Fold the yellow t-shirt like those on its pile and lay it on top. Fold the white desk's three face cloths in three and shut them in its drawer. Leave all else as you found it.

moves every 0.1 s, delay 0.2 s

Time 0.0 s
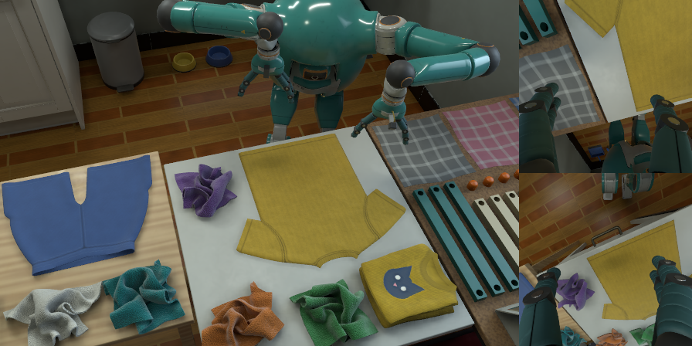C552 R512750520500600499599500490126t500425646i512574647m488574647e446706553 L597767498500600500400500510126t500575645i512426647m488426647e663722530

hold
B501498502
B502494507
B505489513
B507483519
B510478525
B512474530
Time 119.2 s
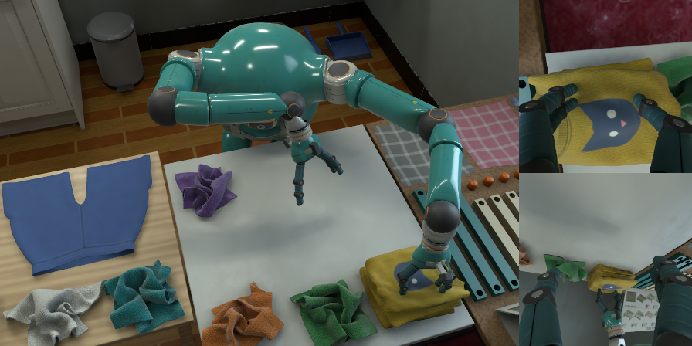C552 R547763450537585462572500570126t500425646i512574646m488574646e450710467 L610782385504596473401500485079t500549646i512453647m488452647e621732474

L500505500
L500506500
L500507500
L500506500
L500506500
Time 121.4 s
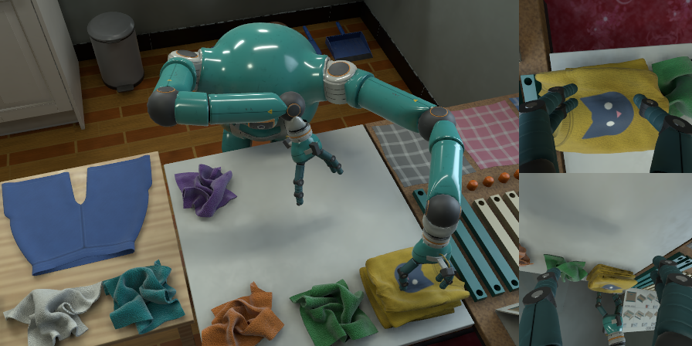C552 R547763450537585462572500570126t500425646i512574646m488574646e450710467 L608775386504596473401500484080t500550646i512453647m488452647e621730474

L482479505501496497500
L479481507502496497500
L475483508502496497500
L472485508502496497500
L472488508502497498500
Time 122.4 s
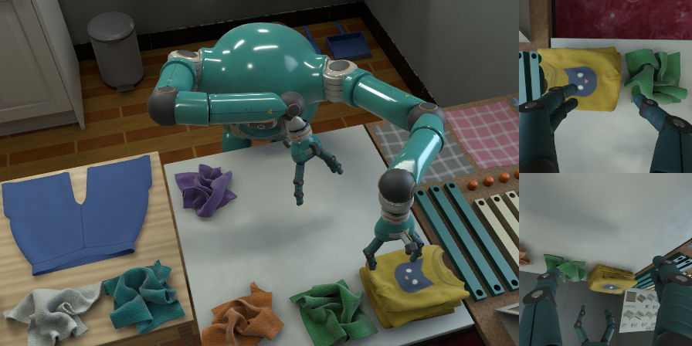C552 R547763450537585462572500570126t500425646i512574646m488574646e450710467 L585758393516597479404510472080t500550646i512453647m488452647e610721468

hold
R497500499500501501500t500505500i500494500m500494500 L497502500t500495500i500505500m500505500
R493500498t500512500i500487500m500487500 L493505501501499501500t500488500i500512500m500512500
R489500497500502502500t500511500i500488500m500488500 L489507501502499502500i500512500m500512500
R486500495501504503500t500510500i500488500m500489500 L485509501502500502500t500492500i500512500m500512500e494499497
R484501494501505504500t500507500i500488500m500488500 L482511502502500502500t500489500i500512500m500512500e494500497
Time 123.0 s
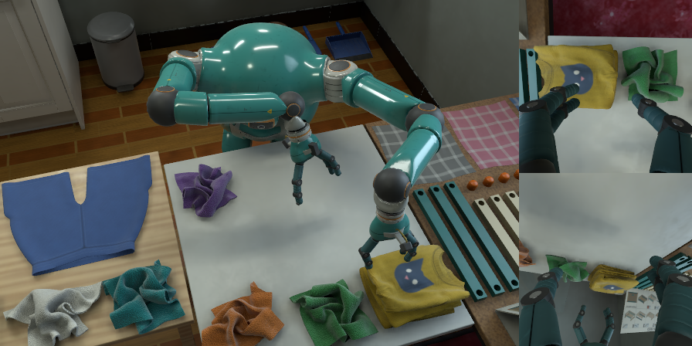C552 R546763449536585462572501569119t500431646i512567647m488567647e450710467 L583759393515597480404509472071t500545646i512457647m488457647e609722467

R482501493501505504500t500506500i500488500m500488500 L481512502502500503500t500488500i500512500m500512500
R482501492501504505500t500505499i500488500m500488500 L482514502503500503500t500488500i500506500m500511500
R482502491501504505500t500507499i500488500m500488500 L483514501503500503500t500494500i500506500m500505500
R482502491500505504500t500508500i500488500m500488500 L485514501502500504500t500499500i500502500m500501500
R483502490500505504500t500509500i500488500m500488500 L485514502502500504500t500493498i500507499m500505499
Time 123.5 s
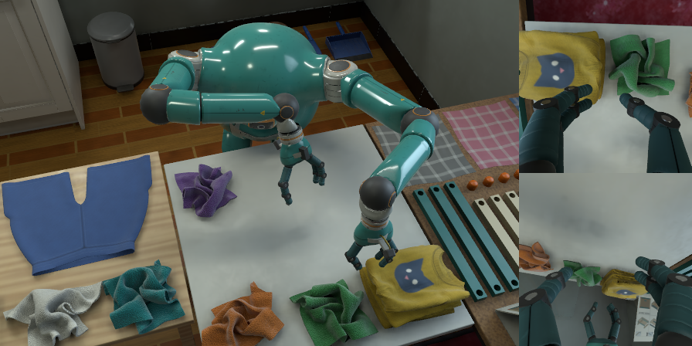C552 R535764445525588461578506563085t500444646i512547647m488547647e445709468 L573766394510598485404506472034t500526646i512474647m488476647e605724464

R483502490501505505500t500509500i500488500m500488500 L487514501503499503500t500499500i500501500m500501500
R484503489501505504500t500509500i500488500m500488500 L489515500503499503500t500493499i500505499m500505499
R484503489501505503500t500509500i500488500m500488500 L491515501503500503500t500501500i500499500m500499500
R484503489501505502500t500511500i500495500m500495500e494498502 L492515501503500502500t500501500
R485504489502505501500t500512500i500495500m500495500 L493515500502500501500
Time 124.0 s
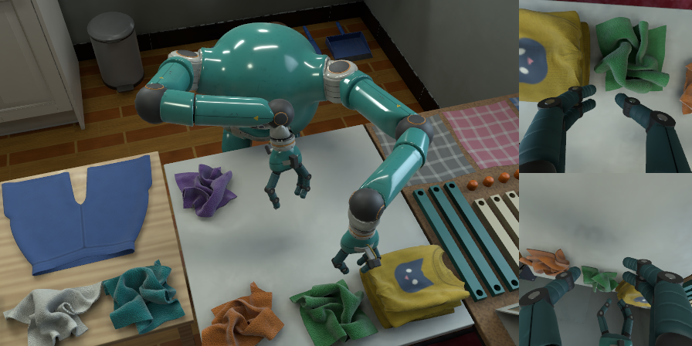C552 R527765440516590460582511556057t500456646i512531647m488531647e443709468 L566773394505599489404501471026t500522645i512479646m488479646e603727462

R485505488502505499500t500512500 L493515500502500501500
R485507487502504499500t500502500i500499500m500498500 L494516500503500501500
R485507486502504499500t500507498i500492498m500492498 L494516500503500501500
R486507485502505498500t500504500i500499500m500499500 L495516500503500501500
R487509485501505498500t500505500 L496516501503500501500
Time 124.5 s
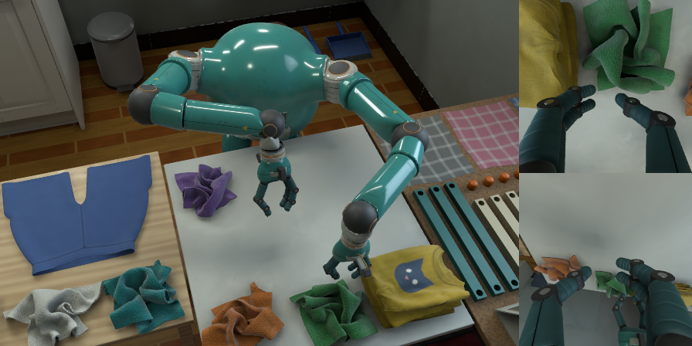C552 R518768432511592462587510548035t500471646i512523647m488523647e437712468 L562783394502600495404500471027t500523645i512478646m488478646e600732460

R488509486501504499500t500503500i500499500m500499500 L498515500503500501500
R490507488502503499500t500502500i500501500m500501500 L498513500
R492505491501503499500 L499510500501500500500
R495504494500502499500m500502500 L500507500501500500500
hold
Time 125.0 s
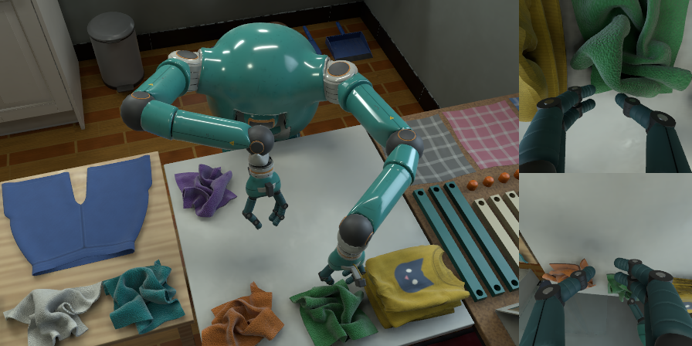C552 R511772424511593464591506541026t500477645i512520646m488520646e433716467 L560791394500600499404500471027t500523645i512478646m488478646e598736458

R499500499
hold
hold
hold
L500502499
L500504499
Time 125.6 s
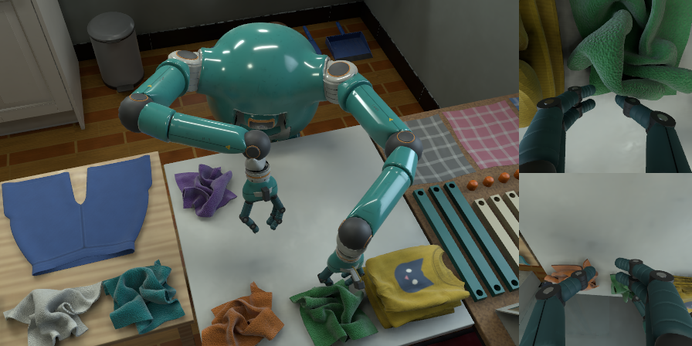C552 R510773423511593464591505540027t500477645i512521646m488522646e432716467 L560792394500600500404500471027t500523645i512478646m488478646e598736458

L500506500
L500506500
L501505500
L501505500
L501505500
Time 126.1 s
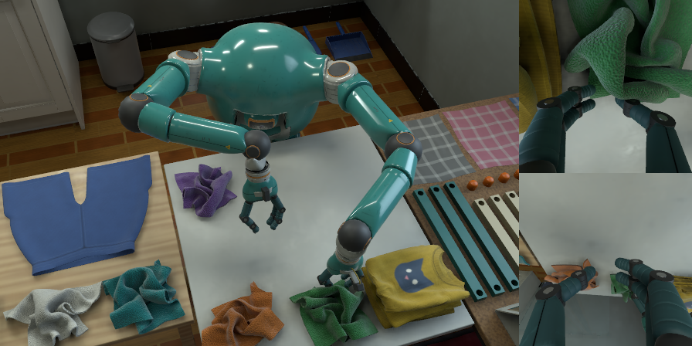C552 R510773423511593464591505540027t500477645i512521646m488522646e432716467 L560794394500600500404500471027t500523645i512478646m488478646e598737458

L500505499
L500505499
L500505500
L500505500
L500505500
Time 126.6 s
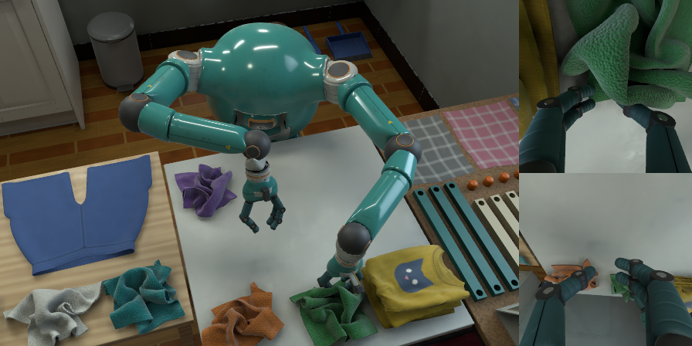C552 R510773423511593464591505540027t500477645i512521646m488522646e432716467 L560797394500600500404500471027t500523645i512478646m488478646e598739458

L500505500
L500505500
L500500500t500501501
Lm500500501
hold
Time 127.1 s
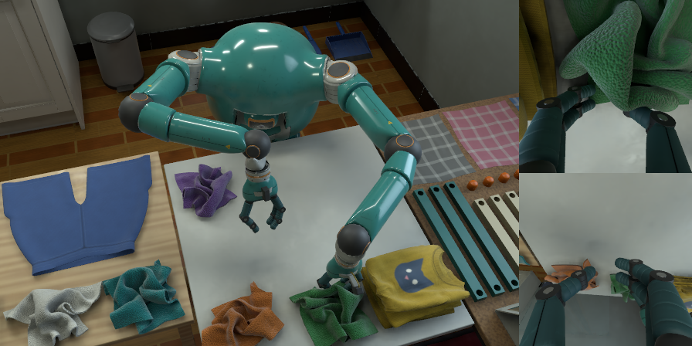C552 R510773423511593464591505540027t500477645i512521646m488522646e432716467 L560798394500600500404500471027t500523645i512478646m488478646e598739458

hold
Li500500501
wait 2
L500502500
Li500499500
hold
L500503500
Lt500501500
Lt500498499i500501500m500502499
Lt500493498i500505499m500506499
L499503500t500488496i500509497m500509497
Lt500487496i500510497m500510497
Lt500488496i500510497m500510497
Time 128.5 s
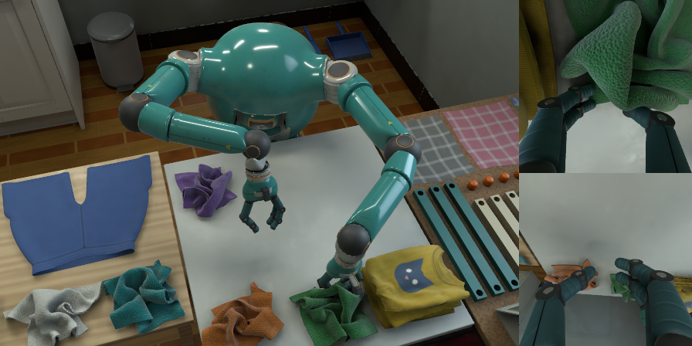C552 R510773423511593464591505540027t500477645i512521646m488522646e432716467 L560798394500600500404500471021t500519644i512481646m488481646e598739458

L499502500t500494498i500506499m500506499
Lt500499500i500503500m500502500
L499502500t500501501i500500501m500500501
Lt500503502i500499501m500499501
Lt500504502i500498501m500498501
L500503500t500503502m500498501
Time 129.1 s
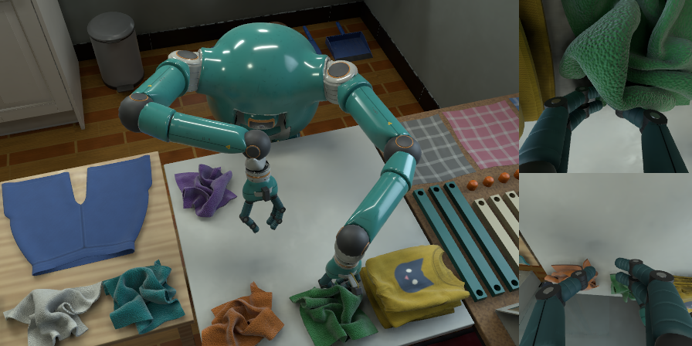C552 R510773423511593464591505540027t500477645i512521646m488522646e432716467 L560799394500600500404500471005t500511643i512489644m488489644e598740458

L499503500t500504502i500497502m500497502
Li500496502
L499503499t500497499i500501500m500502500
Lt500491497i500507498m500507498
Lt500490496
L499503500t500491496i500508497m500508497
Lt500491496
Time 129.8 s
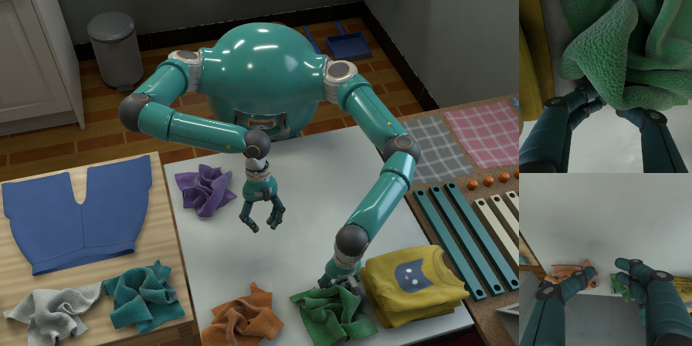C552 R510773423511593464591505540027t500477645i512521646m488522646e432716467 L560799394500600500404500471001t500509643i512490644m488490645e598740457

Li500507498
L498502500t500491496
hold
L498503500i500508497m500508497
hold
Lt500491496
hold
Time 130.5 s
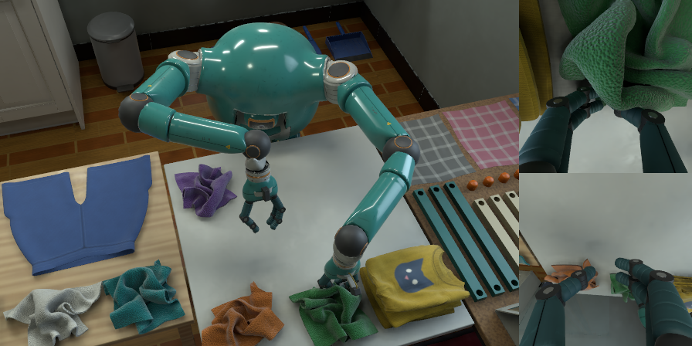C552 R510773423511593464591505540027t500477645i512521646m488522646e432716467 L559799394500600500404500471000t500508643i512491644m488490644e597740457

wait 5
L500498501
L501494502499500500500
L502488504498500499500t500490496
L503482506497501499500
L504479508496501499500m500508497
L505478510496500499500m500509497
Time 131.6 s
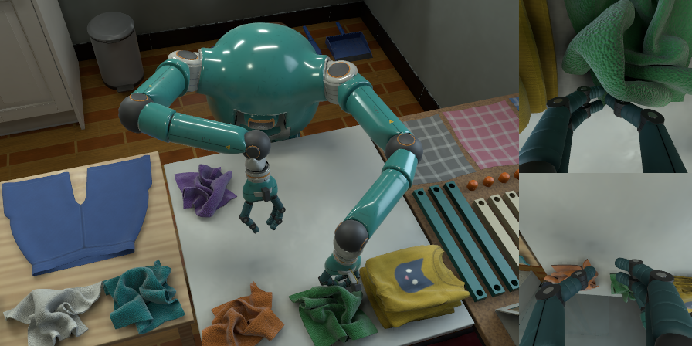C552 R510773423511593464591505540027t500477645i512521646m488522646e432716467 L560794395501600497404500472000t500507643i512491645m488491645e600737459

L506478512496500499500i500509497
L506478513495500499500t500490495
L506479515495500499500
L506481516495500499500
L506483515495500499500m500509496
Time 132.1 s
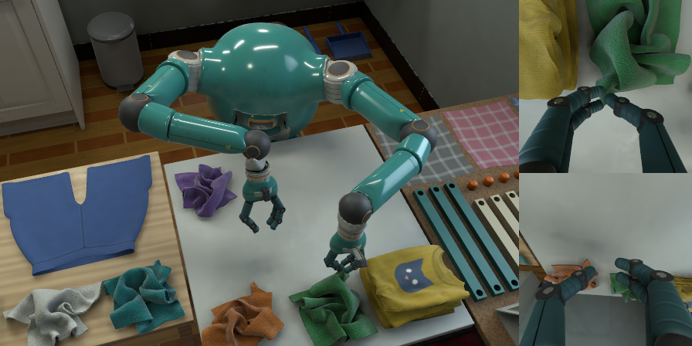C552 R510773423511593464591505540027t500477645i512521646m488522646e432716467 L562782402503599488404500472000t500508643i512491645m488491645e609731465

L506486514496500499500
L505490512498500499500
L503493508499500499500
L501496504
hold
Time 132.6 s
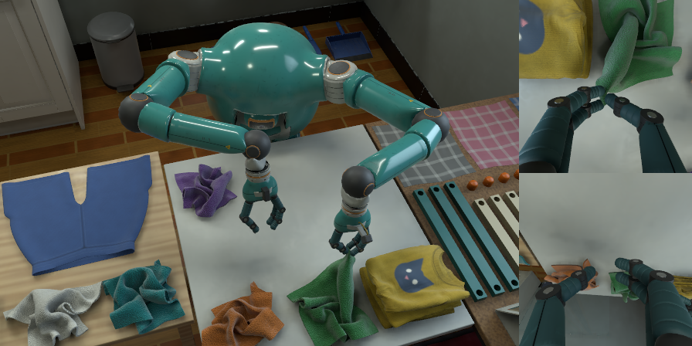C552 R510773423511593464591505540027t500477645i512521646m488522646e432716467 L565776409505598481404500472000t500508643i512491645m488491645e615728470

L500500500500500500500
hold
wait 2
R498500500 L499500499 B500500502
R496500500500501500500 L496500498500501500500 B500499504
R494500500500502500500 L493500498 B500499506
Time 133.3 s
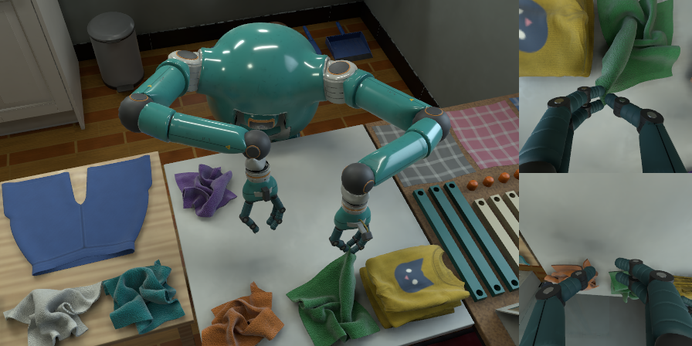C552 R510773423511593464591505540027t500477645i512521646m488522646e432716467 L565775409506598481404500472000t500508643i512491645m488491645e616727470

R492500501500502500500 L491500497500502500500 B500499509
R491500501500502500500 L490500496500503500500 B500499511
R490500500500502500500 L488500496500503500500 B500498513
R488500500500503500500 L485500495499503500500 B500498515
R486500501500504500500 L484500495499503500500 B500498517
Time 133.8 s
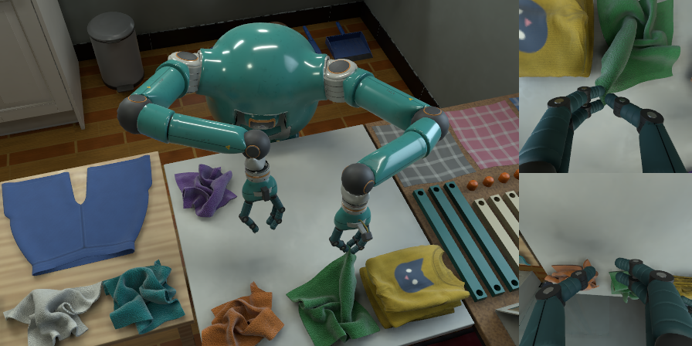C552 R510773424511593464591505540027t500477645i512521646m488522646e432716466 L565775409506598481404500472000t500508643i512491645m488491645e615727471

R485500501500504500500 L483500494500504500500 B500497518
R484500501500504500500 L482500493500504500500 B501497519
R482500501500504500500 L480500493500504500500e484496491 B501497520
R482500501500504500500 L479500493500504500500 B500497522
R482500502500504500500 L479500493500505500500 B500497523
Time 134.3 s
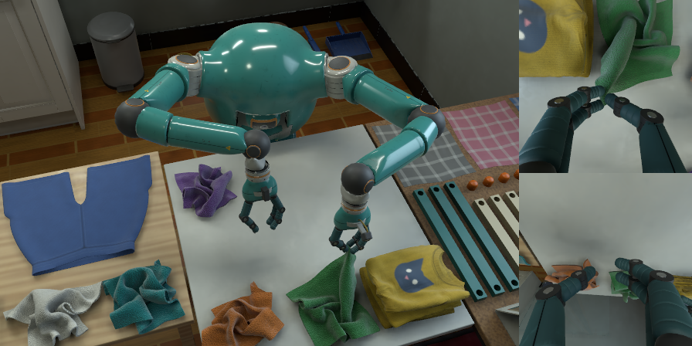C552 R510773423511592463592505540027t500477645i512521646m488522646e431716462 L565775409506598481404500472000t500508643i512491645m488491645e613728473

R482500502500505500500e487497506 L479500493500505500500 B500497523
R481501501500505500500e487495507 L478500492499505500500 B500497523
R481500500500505500500e486498506 L478500493499504500500 B500497523
R481500501501505500500 L478500493500504501500 B500497523
R482500501501504501500 L479500492500505500500 B501497523
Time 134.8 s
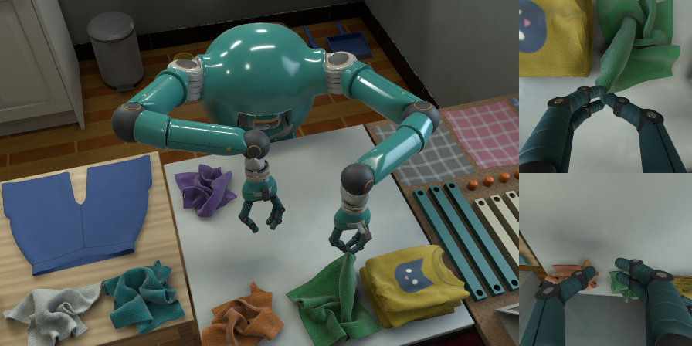C552 R510773423511592463591505540027t500477645i512521646m488522646e430715458 L565775409506598481404500473000t500508643i512491645m488491645e610727476

R482500501500504501500 L479500493500505500500 B501497522
R483500501500504500500 L480500493500504500500 B500497521
R484500502500504500500 L481500494500504500500 B500497520
R485500501500504500500 L483500495500504500500 B500497518
R486501500500503500500 L485500494500503500500 B500497517
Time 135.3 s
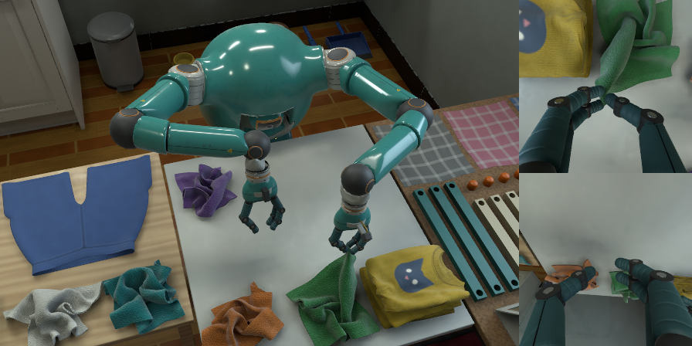C552 R510773423511593464591505540027t500477645i512521646m488522646e429716454 L565775409506598481404500472000t500508643i512491645m488491645e606727479

R487500500500503500500 L486500495500503500500 B500498515
R490500501500503500500 L487500496 B500498513
R492500501500502500500 L490500496500502500500 B500499511
R492500500500502500500 L492500497500502500500 B500499510
R494500500 L494500498 B500499507
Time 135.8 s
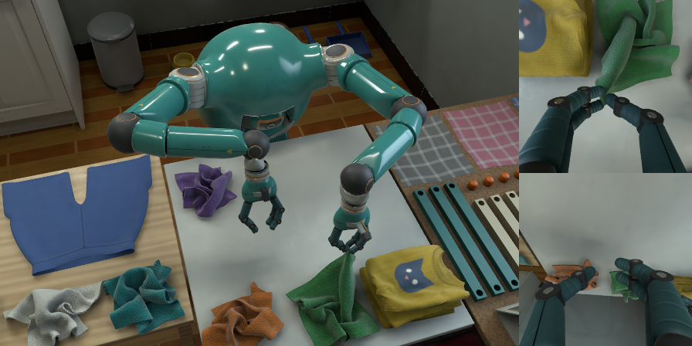C552 R510773423511593464591505540027t500477645i512521646m488522646e429716450 L565775409506598481404500472000t500508643i512491645m488491645e603728481

R497500501500501500500 L496500499499501500500 B500499505
L497500499
R500500500
hold
hold
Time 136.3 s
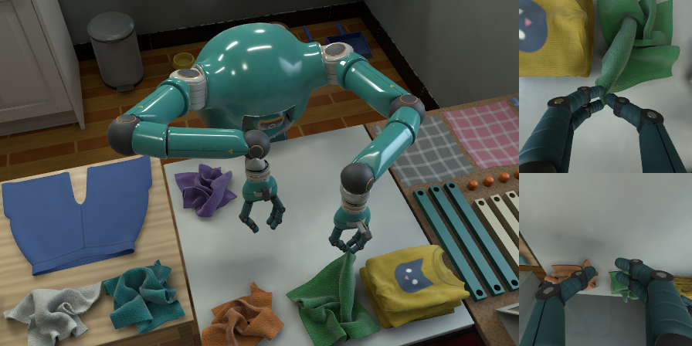C552 R510773423511592464591505540027t500477645i512521646m488522646e429716449 L565775409506598480404500472000t500508643i512491645m488491645e602728482

R503501496501500500500
R506502492502501500500 L500500500
R510503488503502501500
R513504484505502501500
R515506479506502501500
R516508477506502501500
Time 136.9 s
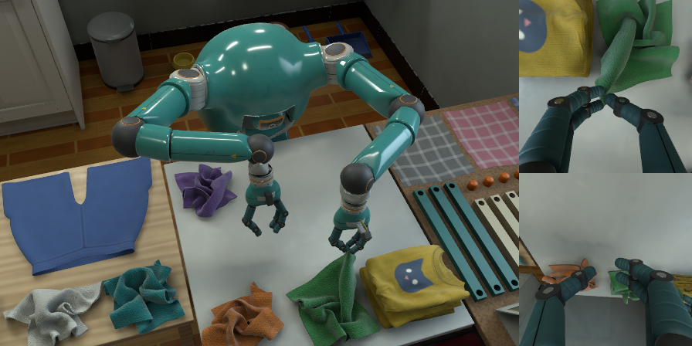C552 R513774420510594466592504539027t500477645i512521646m488522646e432717448 L565775409506598480404500472000t500508643i512491645m488491645e602728482

R517510476506503501500
R516510476506503500500
R514510476506503500500e525507494
R513511477506502501500
R513512477505502501500
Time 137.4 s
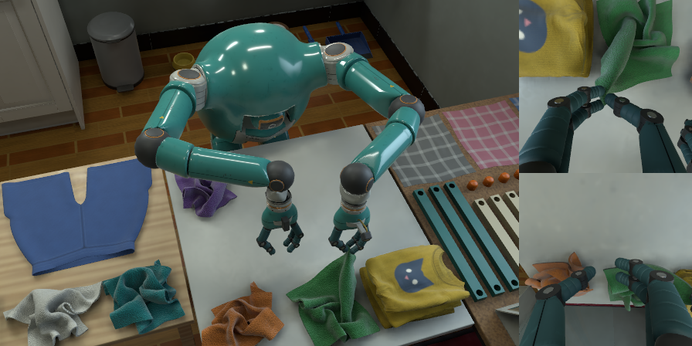C552 R522778408506597477594502535027t500477645i512521646m488522646e446722443 L565775409506598480404500472000t500508643i512491645m488491645e602728482

R513513477504503501500
R511514477504503500500
R510515478504502500500
R509515479504502501500
R508513482503502501500
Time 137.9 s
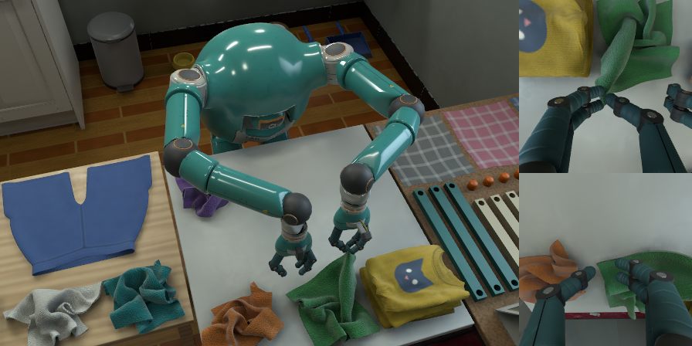C552 R529785396504599488595500530027t500477645i512521646m488522646e462728441 L565775409506598480404500472000t500508643i512491645m488491645e602728482

R505511486
R503508491501501500500
R501503495
hold
R500500500
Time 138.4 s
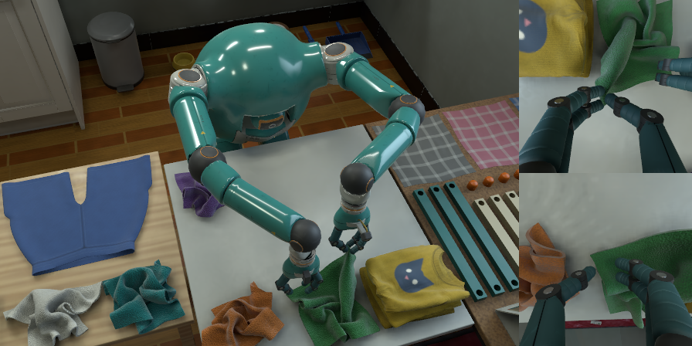C552 R532792388502600494596500528027t500477645i512521646m488522646e476735442 L565775409506598480404500472000t500508643i512491645m488491645e602728482

hold
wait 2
R500501500
R501503500
R501505501
R501505501
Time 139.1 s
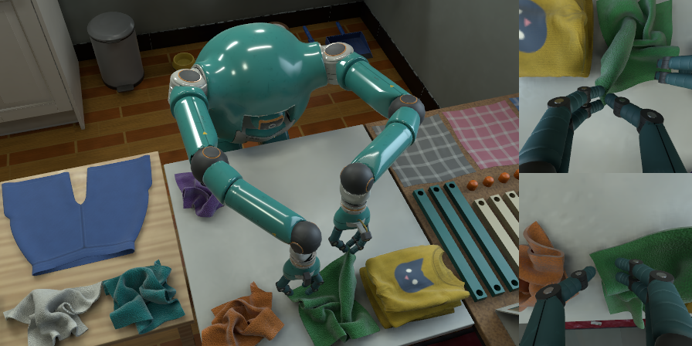C552 R533793388502600493596500527027t500477645i512521646m488522646e476736442 L565775409506598480404500472000t500508643i512491645m488491645e602728482

R501505501
R501505501
R501505501
R501505501
R502505501
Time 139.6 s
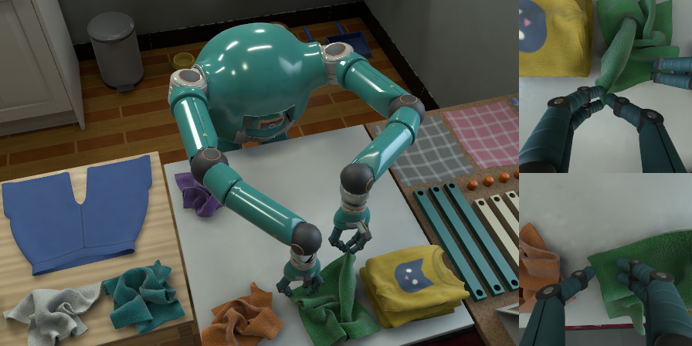C552 R533796388502600493596500527027t500477645i512521646m488522646e476737442 L565775409506598480404500472000t500508643i512491645m488491645e602728482

R502505501
R501505501
R500505500
R500505500
R500505500
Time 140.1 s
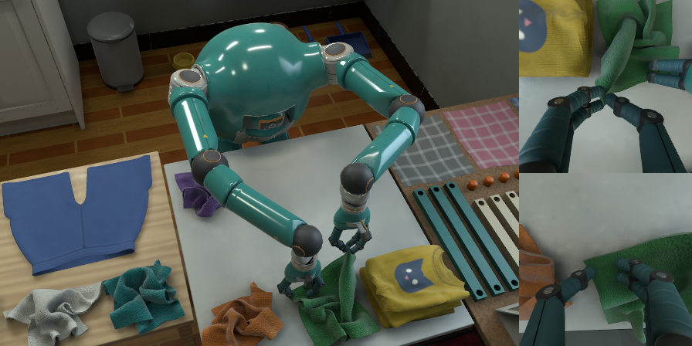C552 R534798389502600493596500527027t500477645i512521646m488522646e476738442 L565775409506598480404500472000t500508643i512491645m488491645e602728482

R500504500
R500500500
Ri500501501
Rt500499500
Ri500502501
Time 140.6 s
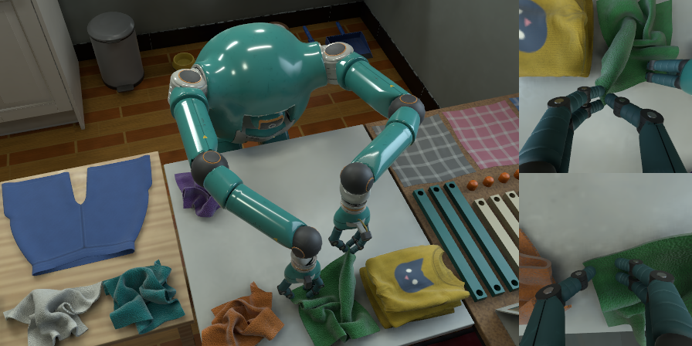C552 R534799389502600493596500527027t500477645i512521646m488522646e476739442 L565775409506598480404500472000t500508643i512491645m488491645e602728482

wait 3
R500501500
R500502500
hold
R500503500i500503501
hold
Rt500502501i500500501m500498501
Rt500504499i500497499m500497499
R501503500t500510497i500492498m500492498
R501503500t500516494i500487496m500488496
R501502500
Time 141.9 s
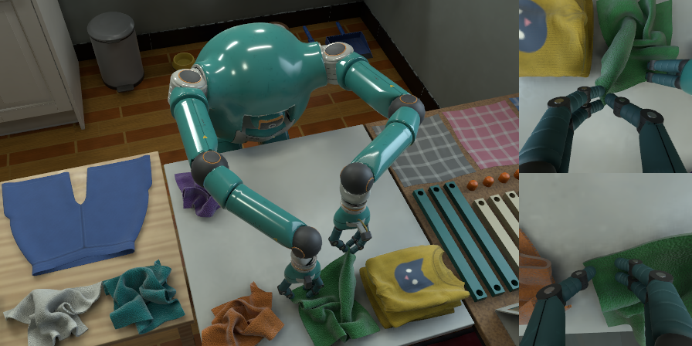C552 R534799389502600493596500527025t500478645i512521646m488521647e476739442 L565775409506598480404500472000t500508643i512491645m488491645e602728482

Rt500509497i500491498m500492498
R501501500t500506499i500494499m500494499
R501502500i500494499
R501502500t500507498i500494499m500494499
R501502500t500508497i500493498m500493498
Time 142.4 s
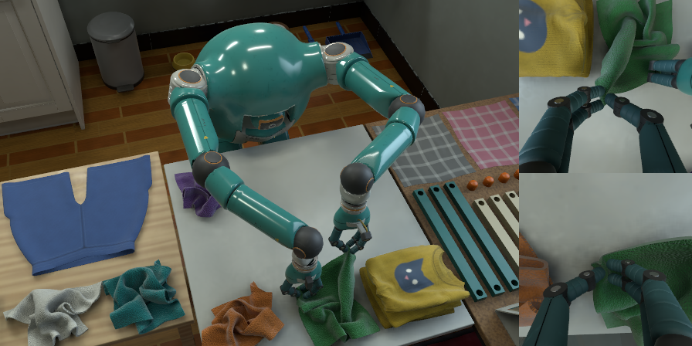C552 R535800389502600493596500527001t500491641i512509643m488510644e477739442 L565775409506598480404500472000t500508643i512491645m488491645e602728482

R502503500
R502503500t500509497i500493498m500493498
hold
R502503500t500509496i500493498m500493497
Rt500510496i500492498m500492497
R502503501
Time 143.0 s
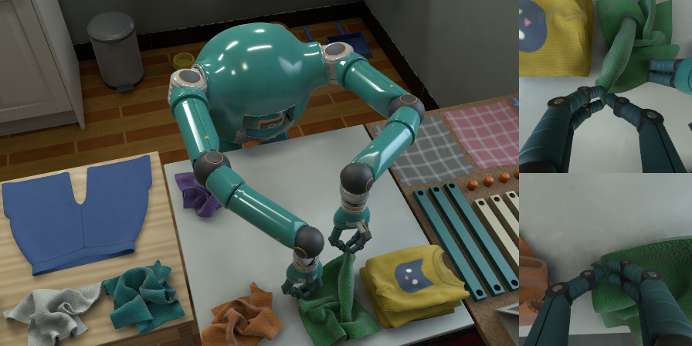C552 R535800389502600493596500527000t500491643i512508644m488509645e478739442 L565775409506598480404500472000t500508643i512491645m488491645e602728482

Ri500492497
R502503500t500511495m500492497
Ri500492497
hold
hold
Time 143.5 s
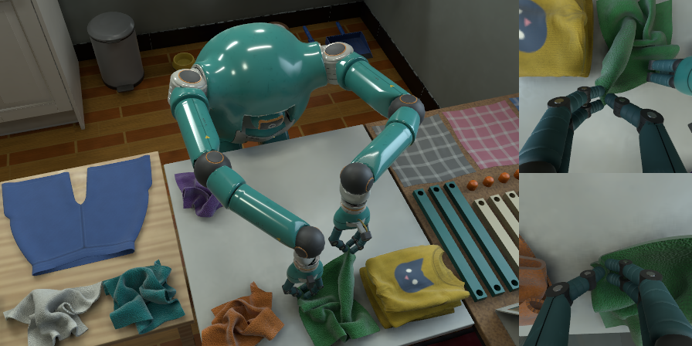C552 R536800389502600493596500527000t500491643i512507645m488508645e478739442 L565775409506598480404500472000t500508643i512491645m488491645e602728482

hold
R499497501499500500500 L501499500
R496491502498500500500 L501497501
R493483503497500499500 L502494502
R492475505496500499500 L502492503
R490469507496500499500 L503489504
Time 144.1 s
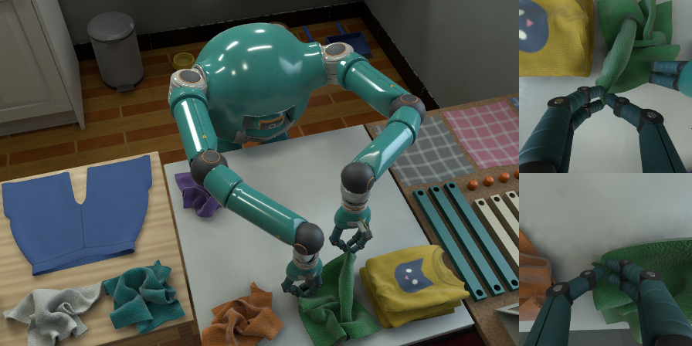C552 R534797390502600491596500527000t500491643i512508645m488508645e476738442 L565774409506598480404500472000t500508643i512491645m488491645e602728482

R490467509495499498500 L503487506
R490467510495500498500e475478502 L503486507
R491467511495500499500e479478504 L502485508
R492468511e485480505 L502484509
R493468512t500511495 L501483510
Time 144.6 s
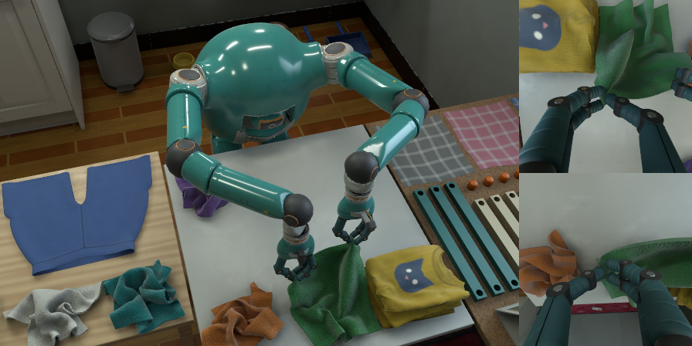C552 R529780394505598482596500527000t500491643i512508645m488508645e462728441 L567767412506598480404500472000t500508643i512491645m488491645e604725484

R494467515 L501480512501501500500
R495468517m500492496 L502478513
R496468519501500500500i500491496 L501477515501500500500
R497469521 L501476516
R497469522501500501500 L501475517502500500500
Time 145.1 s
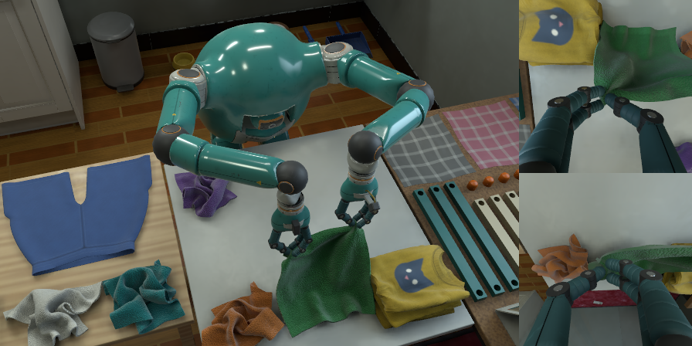C552 R525761403506598481596500528000t500491643i512508645m488508645e455717444 L567755420506598481404500473000t500508643i512491645m488491645e607718488

R498470523e497482508 L501476519
R498472524501500500500e497482508 L501476519
R497473526502500500500 L501476520501500501500
R496476526 L501478521e505482513
R497477525502500501500 L501480522502500500500e504479515
